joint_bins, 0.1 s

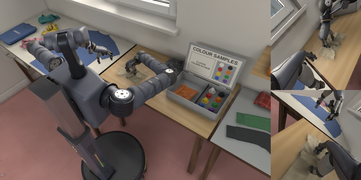R joints 75 13 -92 81 91 -47 -23, 498 110 16, -2 1 -100, 6 100 1, 46, tips 15 16 124, 23 77 125, 6 77 125, -10 40 66, -21 39 60. L joints 112 87 -119 131 74 -48 20, 424 290 114, 0 -1 -100, -88 48 0, 80, tips 14 1 124, 24 -94 126, 7 -94 125, -10 -40 66, -21 -39 60. Torso joints 600. Base. Camera -259 -649 1006, 47 47 -75, 61 -79 -11

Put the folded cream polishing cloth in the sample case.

128 128 128 128 128 128 128 95 128 133 127 128 126 128 128 126 128 128 128 127 128 128 127 128 128 128 128 128 128 128 212 128 128 128 128 128 128 128 128 128 128 128 128 128 128 128 128 128 128 128
